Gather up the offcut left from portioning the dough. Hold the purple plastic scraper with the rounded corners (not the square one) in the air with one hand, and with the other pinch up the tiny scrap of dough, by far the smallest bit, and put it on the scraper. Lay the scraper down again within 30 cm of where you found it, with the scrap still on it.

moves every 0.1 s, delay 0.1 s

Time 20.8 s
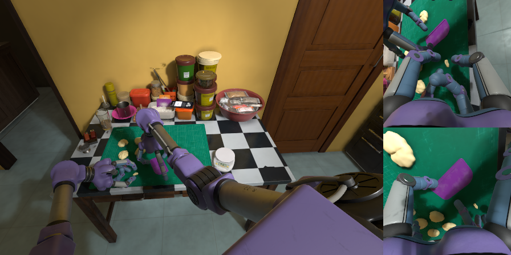C541 R456687404500600500412500452063t500458674i646500657m500541673r354500657 L429685380561564547561500421035t500527679i535500679m500472679r526500614

Rt500500499
hold
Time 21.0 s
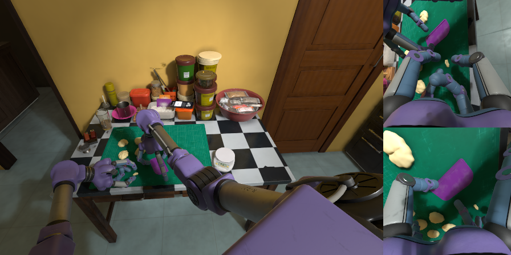C541 R456687404500600500412500453063t500459673i646500657m500541673r354500657 L429685380561564547561500420035t500527679i535500679m500472679r526500614

hold
R500504501
R500509501500500499500
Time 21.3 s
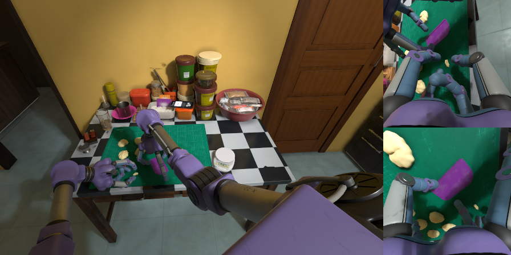C541 R456687404500600500412500453063t500458673i646500657m500541673r354500657 L429684380561564547561500420035t500527679i535500679m500472679r526500614

R501510501
R500508500
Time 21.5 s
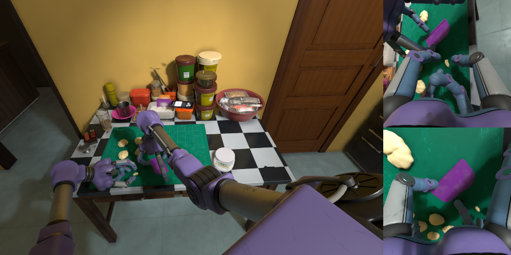C541 R456689405501600500412501453063t500458673i646500657m500541673r354500657 L429685380561564547561500420035t500527679i535500679m500472679r526500614

R500506500
R500507500
